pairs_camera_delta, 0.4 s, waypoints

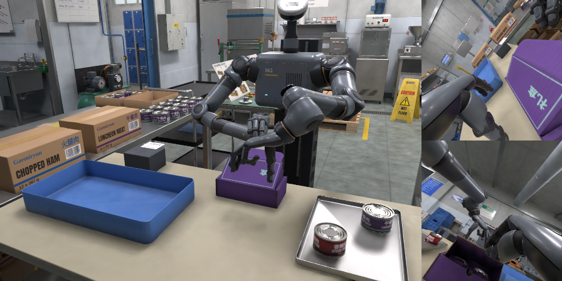R 171 4 1149, -13 76 -63, -24 -64 -73, 0, tips 17 41 123, 24 52 125, 6 50 124, -13 40 61. L 119 91 945, -22 96 18, 91 27 -32, 90, tips 17 7 123, 28 -100 125, 6 -100 125, -13 -40 67. Base. Camera 1371, -2 -95 -32

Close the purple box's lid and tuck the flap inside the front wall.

R: position x=-1 y=+1 z=-3 rotation rx=+0.1 ry=-0.1 rz=-0.1 thumb thumb_x=+1 thumb_y=+4 thumb_z=-1 index index_x=+0 index_y=-3 index_z=-1 middle middle_x=+0 middle_y=-1 middle_z=+0 ring ring_x=+0 ring_y=+1 ring_z=+0 | L: position x=-1 y=+7 z=+4 rotation rx=+0.0 ry=-0.1 rz=-0.1 grip=-1 thumb thumb_x=+0 thumb_y=+0 thumb_z=+0 index index_x=+0 index_y=+0 index_z=+0 middle middle_x=+0 middle_y=+0 middle_z=+0 ring ring_x=+0 ring_y=+0 ring_z=+0 | base forward=+0 left=+0 turn_left=+0.0
